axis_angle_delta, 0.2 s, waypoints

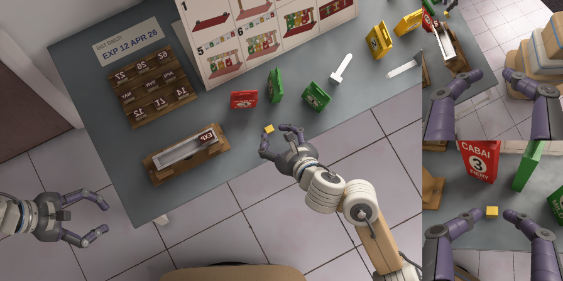R 563 -93 51, 65 31 -70, 43 -90 0, 28, tips 0 -22 146, 0 22 147. L 378 276 201, 0 -74 -67, -100 0 0, 25, tips 0 21 146, 0 -21 147. Base. Camera 308 68 1377, 18 -1 -98, -4 -100 0

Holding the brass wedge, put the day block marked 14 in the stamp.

right position: 0.5 0.3 -1.6; rotation: -0.11 -0.11 -0.99 0.3; gripper: 2.8; thumb: 0.0 0.0 0.0; index: 0.0 0.0 0.0
left position: 0.0 0.0 0.0; rotation: -0.62 0.37 0.69 0.1; gripper: 2.6; thumb: 0.0 0.0 0.0; index: 0.0 0.0 0.0
